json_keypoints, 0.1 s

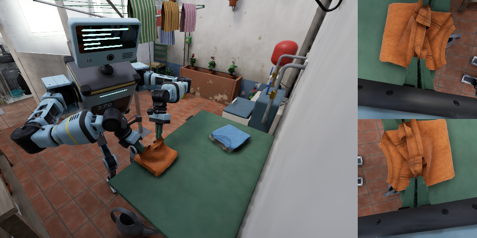R 586 -79 871, 17 41 -90, 95 16 26, 3. L 565 42 874, 29 -34 -90, -96 -15 -26, 3. Base. Camera 1100 -337 1409, -60 58 -55, 69 73 3
{"right": {"points": [565.3, -127.5, 978.4, 575.1, -80.4, 867.8, 596.5, -76.8, 873.6]}, "left": {"points": [529.5, 82.0, 981.3, 553.5, 39.8, 871.0, 575.5, 43.2, 876.9]}, "base": [0.0, 0.0, 0.000]}

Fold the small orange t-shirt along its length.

{"right": {"points": [551.5, -130.3, 960.9, 564.8, -82.0, 851.2, 586.6, -78.3, 857.9]}, "left": {"points": [515.2, 80.1, 963.9, 543.4, 38.3, 854.4, 565.3, 41.7, 861.2]}}
